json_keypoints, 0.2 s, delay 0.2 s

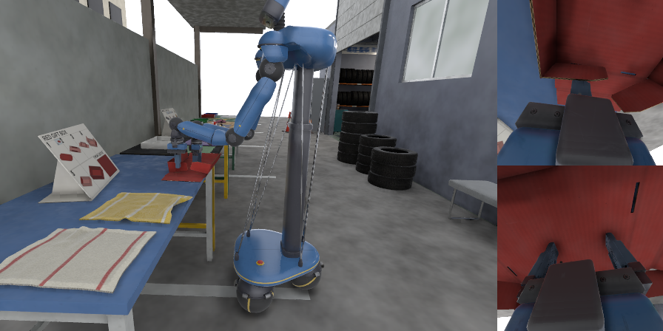R 481 -76 815, 1 0 -100, -5 -100 0, 94. L 552 108 848, 0 0 -100, -100 9 0, 0. Base. Camera 196 1505 1232, -2 -97 -26, -100 1 3
{"right": {"points": [479.9, -75.7, 934.8, 483.7, -19.0, 814.8, 478.2, -132.6, 814.9]}, "left": {"points": [551.7, 108.1, 967.8, 542.0, 108.7, 847.7, 561.9, 107.0, 847.8]}, "base": [0.0, 0.0, 0.000]}

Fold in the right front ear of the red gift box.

{"right": {"points": [478.5, -74.7, 922.5, 481.4, -18.5, 802.2, 476.5, -132.4, 802.9]}, "left": {"points": [556.7, 80.8, 966.1, 546.6, 81.2, 846.1, 566.6, 79.5, 846.1]}, "base": [-0.1, 0.0, 0.000]}
